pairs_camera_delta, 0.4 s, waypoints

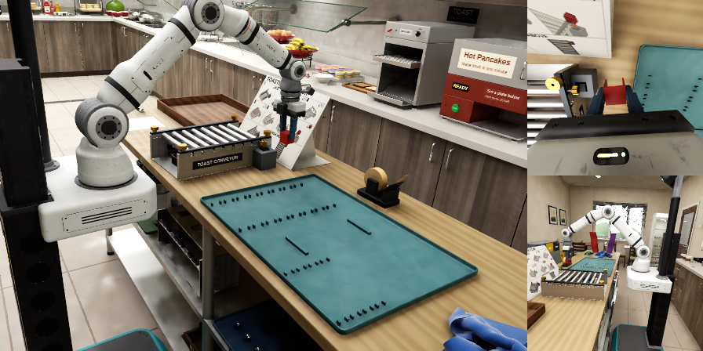R 82 -143 1571, -6 92 40, 65 33 -68, 35. Base. Camera 635, 6 -92 -39

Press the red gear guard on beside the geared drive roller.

position x=-34 y=-22 z=+18 rotation rx=+2.5 ry=-40.8 rz=-17.4 grip=-35 | base forward=+0 left=+0 turn_left=+0.0
